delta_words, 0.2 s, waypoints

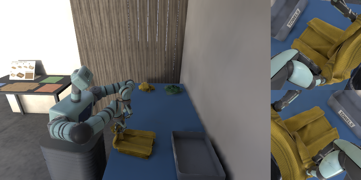R -131 671 813, -49 86 11, 87 49 -1, 2, tips 12 25 105, 18 39 104, 4 40 106. L -95 670 963, -49 86 11, -78 -49 38, 0, tips 14 -27 105, 18 -40 105, 3 -40 105. Base. Camera 848, -1 42 91, 100 2 0

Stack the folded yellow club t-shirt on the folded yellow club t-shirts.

R right 23 down 13 near 5 tipaway 1 tipleft 2 close 2t506541478i496476484m501485491 L right 23 down 14 near 5 tipaway 1 tipleft 2t504461479i496525484m501511493 B500500500
